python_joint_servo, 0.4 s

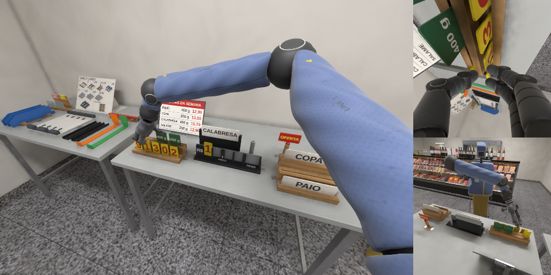R joints 109 0 -107 89 -48 -11 23, 853 355 970, 48 42 -77, -85 45 -28, 14, tips 0 -19 176, 15 18 178, -15 18 178. Torso joints 576. Base. Head 2 32. Camera 147 2 1413, 85 3 -53, 4 -100 0
arm.servo_j([1.904, 0.005, -1.859, 1.547, -0.836, -0.189, 0.400])
arm.gripper.move(0.014)
arm.move_thumb(0.000, -0.019, 0.176)
arm.move_index(0.015, 0.018, 0.178)
arm.move_middle(-0.015, 0.018, 0.178)
torso.move(0.576)
base.move(0.000, 0.000, 0.000)
head.move(0.036, 0.555)

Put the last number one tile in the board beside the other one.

arm.servo_j([1.893, 0.005, -1.864, 1.547, -0.829, -0.199, 0.395])
arm.move_index(0.015, 0.019, 0.178)
arm.move_middle(-0.015, 0.017, 0.178)
